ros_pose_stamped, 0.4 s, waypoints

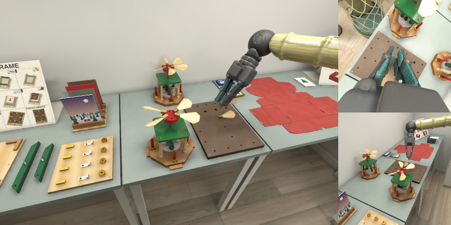R 680 -106 189, -35 41 -84, 76 65 1, 11. Camera 133 14 574, 74 13 -66, 17 -99 0
pose: {position: {x: 0.6802, y: -0.1059, z: 0.1888}, orientation: {x: -0.398, y: -0.873, z: -0.120, w: 0.255}}
gripper: {position: 0.0113}

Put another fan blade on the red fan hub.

pose: {position: {x: 0.6316, y: -0.0152, z: 0.2490}, orientation: {x: -0.140, y: -0.948, z: -0.041, w: 0.283}}
gripper: {position: 0.0085}
